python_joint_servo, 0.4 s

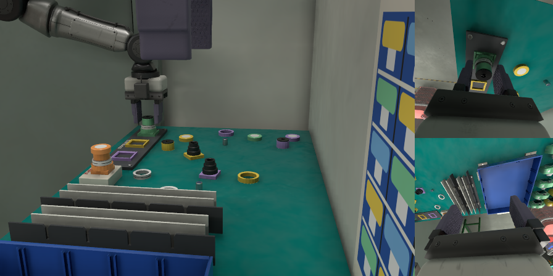R joints 28 46 -50 121 50 -98 57, 385 -229 280, 0 0 -100, 0 -100 0, 94. L joints -35 15 13 104 20 -73 81, 156 391 52, 0 0 -100, 100 0 0, 42. Torso joints 605. Base. Camera 467 -595 302, -15 95 -29, 99 16 -1
right.servo_j([0.482, 0.803, -0.879, 2.105, 0.881, -1.717, 0.989])
right.gripper.move(0.094)
left.servo_j([-0.609, 0.260, 0.219, 1.823, 0.358, -1.266, 1.421])
left.gripper.move(0.042)
torso.move(0.605)
base.move(0.000, 0.000, 0.000)

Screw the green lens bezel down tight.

left.servo_j([-0.499, -0.038, 0.496, 1.827, 0.204, -1.370, 1.991])
left.gripper.move(0.024)
